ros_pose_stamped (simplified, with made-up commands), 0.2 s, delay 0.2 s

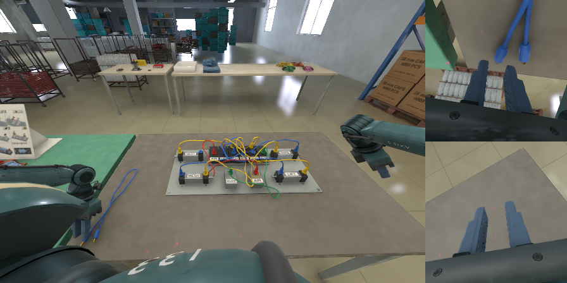R 596 -414 203, 1 -71 -70, -100 -3 1, 24. L 129 507 38, -54 -10 -84, 19 -98 0, 22. Base. Head 19 39. Camera 110 28 585, 73 26 -63, 33 -94 0
right_pose: {position: {x: 0.5956, y: -0.4142, z: 0.2025}, orientation: {x: 0.662, y: -0.643, z: 0.274, w: 0.270}}
right_gripper: {position: 0.0241}
left_pose: {position: {x: 0.1294, y: 0.5073, z: 0.0378}, orientation: {x: 0.954, y: 0.091, z: -0.285, w: 0.026}}
left_gripper: {position: 0.0216}
base: {forward: 0.0000, left: 0.0000, turn_left: 0.000}
head: {pan: 0.335, tilt: 0.682}

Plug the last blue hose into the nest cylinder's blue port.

right_pose: {position: {x: 0.5958, y: -0.4145, z: 0.2026}, orientation: {x: 0.662, y: -0.643, z: 0.274, w: 0.270}}
left_pose: {position: {x: 0.1383, y: 0.5078, z: 0.0297}, orientation: {x: 0.922, y: 0.078, z: -0.378, w: 0.030}}
base: {forward: -0.0001, left: 0.0002, turn_left: 0.000}
